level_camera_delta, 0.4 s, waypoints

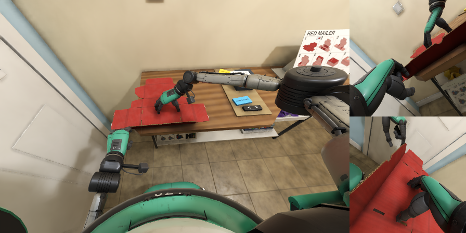R -29 491 392, 0 100 2, -100 0 -9, 93, tips 15 -7 124, 21 101 125, 4 101 125, -13 102 122, -28 101 104. L -197 482 235, -6 84 54, 9 54 -84, 22, tips 15 -21 125, 15 -72 126, 6 -44 75, -10 -40 66, -21 -39 59. Base. Head -6 49. Camera 1327, 1 81 59, 100 -1 0

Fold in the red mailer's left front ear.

R505511497499499495486t500500500i500501500m502489502l500500500 L500486542500500500499t500500500i500500500m500500500r500500500l500500500 B500500500
